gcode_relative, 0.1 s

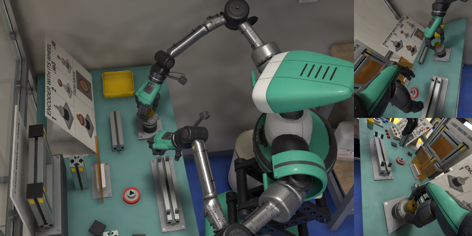R 509 -182 111, 0 -1 -100, 59 81 0, 38, tips 15 20 125, 24 74 126, 6 73 126, -10 40 65, -21 39 59. L 439 64 205, 0 0 -100, -87 50 0, 68, tips 15 -5 124, 24 -88 126, 6 -89 126, -10 -40 66, -22 -39 60. Base. Camera 437 942 1502, -2 -62 -78, -100 -2 4

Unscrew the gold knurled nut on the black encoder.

T1 G91 G1 X-0.9 Y0.2 Z0.0 A0.0 B0.2 C-7.6 S38.2
T1 M100 (ring) 0.1 0.3 0.9
T2 G91 G1 X0.0 Y0.0 Z0.0 A0.0 B0.0 C0.0 S68.5
